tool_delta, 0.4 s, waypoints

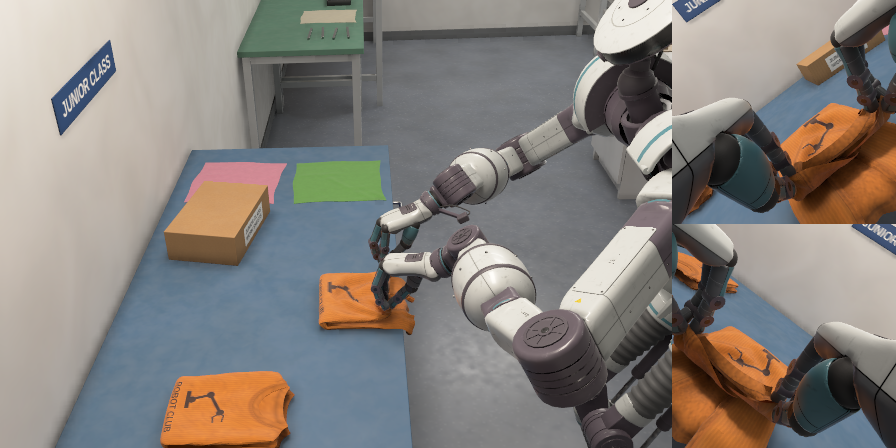R 83 1020 1545, -32 94 -8, -92 -33 -20, 0, tips 21 47 154, 31 65 156, 6 62 155. L 81 1017 1376, -32 94 9, 91 33 -25, 0, tips 21 -48 153, 30 -67 155, 6 -60 154. Base. Camera 1892, -2 51 86, 100 4 0

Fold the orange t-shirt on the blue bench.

R505477509500500500500t503528489i498479491m501490495 L505523509500500500500t503473489i499519492m501508496 B500500500
